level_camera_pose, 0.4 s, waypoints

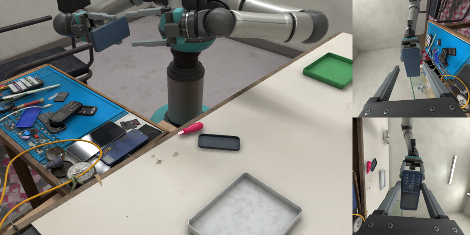R -171 339 833, 80 -16 -58, -14 -99 8, 55. L -114 325 804, -96 16 23, 14 99 -9, 66. Camera 606, 0 61 79, 100 0 0
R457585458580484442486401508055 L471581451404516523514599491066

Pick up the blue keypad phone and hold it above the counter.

R457585458580485442487401508045 L469582453404516523514598490066
